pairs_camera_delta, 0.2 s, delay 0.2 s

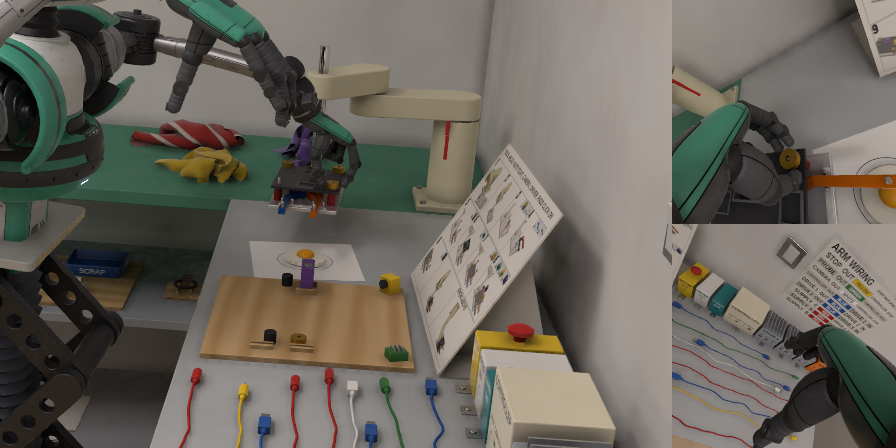R -114 -125 1195, -7 95 31, 100 9 -4, 96, tips 15 -12 123, 21 106 124, 4 106 125, -13 107 122, -28 104 102. L -6 -84 2144, -8 95 30, -95 2 -32, 29, tips 16 -25 124, 24 -68 125, 6 -69 125, -9 -40 59, -21 -40 53. Base. Camera 713, 8 -95 -31

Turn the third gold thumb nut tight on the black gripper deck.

R: position x=+0 y=+0 z=+0 thumb thumb_x=+0 thumb_y=+0 thumb_z=+0 index index_x=+0 index_y=+0 index_z=+0 middle middle_x=+0 middle_y=+0 middle_z=+0 ring ring_x=+0 ring_y=+0 ring_z=+0 little little_x=+0 little_y=+0 little_z=+0 | L: position x=+1 y=+0 z=+0 rotation rx=+4.3 ry=-48.0 rz=-15.5 grip=+3 thumb thumb_x=-1 thumb_y=+1 thumb_z=+1 index index_x=+0 index_y=-1 index_z=+0 middle middle_x=+0 middle_y=-1 middle_z=+1 ring ring_x=-1 ring_y=+0 ring_z=+6 little little_x=+1 little_y=+1 little_z=+4 | base forward=+0 left=+0 turn_left=+0.0
